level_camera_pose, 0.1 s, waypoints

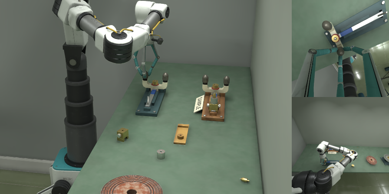R -7 699 1863, -1 100 0, -92 -1 -39, 19, tips 0 -16 198, 15 7 199, -13 7 198. Base. Camera 795, 0 40 92, 100 1 0
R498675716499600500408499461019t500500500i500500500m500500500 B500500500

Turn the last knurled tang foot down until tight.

R498675716499600501400499490004t500513496i478489491m517489493
